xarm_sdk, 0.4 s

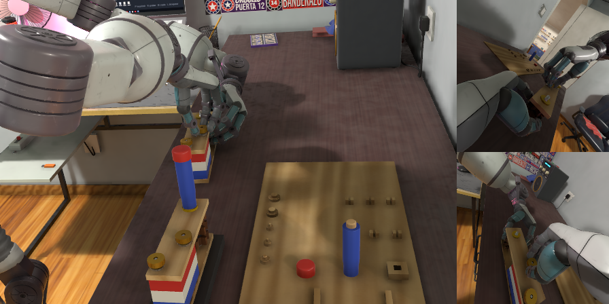R 579 93 109, -2 0 -100, 73 68 -1, 16, tips 21 38 153, 34 75 154, 9 74 154. L 580 199 44, -69 -61 -38, -67 74 1, 38, tips 21 -28 153, 29 -85 154, 5 -88 154. Base. Camera 666 -1069 634, -2 89 -46, 100 -2 -10
right.set_servo_cartesian([578.9, 92.9, 109.1, -179.3, -0.8, 133.1])
right.set_gripper_position(118)
right.move_thumb(21.0, 37.6, 153.1)
right.move_index(33.7, 75.0, 153.9)
right.move_middle(9.2, 73.9, 154.2)
left.set_servo_cartesian([580.5, 198.6, 43.8, 178.3, -67.7, -136.5])
left.set_gripper_position(273)
left.move_thumb(21.5, -27.9, 152.9)
left.move_index(29.5, -85.2, 154.2)
left.move_middle(5.3, -87.8, 154.2)
base.move(0.0, 0.0, 0.0)

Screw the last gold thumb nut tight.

right.set_servo_cartesian([579.4, 94.8, 109.9, -179.5, 0.1, 95.9])
right.set_gripper_position(13)
right.move_thumb(22.2, 47.7, 150.7)
right.move_index(33.1, 70.9, 152.5)
right.move_middle(8.8, 68.0, 151.7)
left.set_servo_cartesian([580.5, 198.7, 43.3, 178.2, -67.6, -136.4])
left.set_gripper_position(167)
left.move_thumb(22.6, -38.5, 151.1)
left.move_index(29.4, -78.8, 153.4)
left.move_middle(5.3, -83.0, 152.6)
base.move(0.2, 0.0, 0.0)
